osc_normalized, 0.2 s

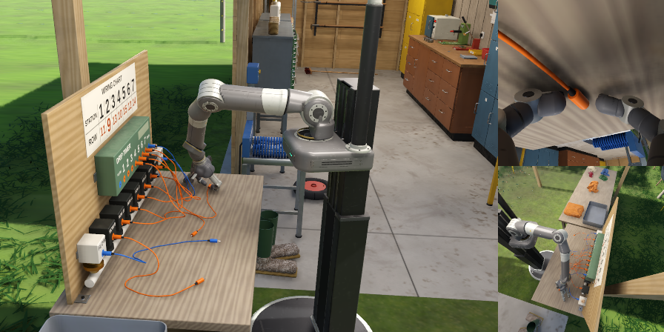R 427 -433 8, -26 -37 -89, 71 -70 8, 31, tips 0 -28 158, 30 125 157, 0 26 160, -30 122 159. Base. Camera 589 1739 1005, -15 -91 -38, -99 15 3

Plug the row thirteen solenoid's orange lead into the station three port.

[0.000, 0.000, 0.000, 0.000, 0.000, 0.000, 0.62, 0.000, 0.013, -0.001, 0.000, 0.000, 0.000, 0.000, -0.016, 0.001, 0.000, 0.000, 0.000, 0.000, 0.000, 0.000]
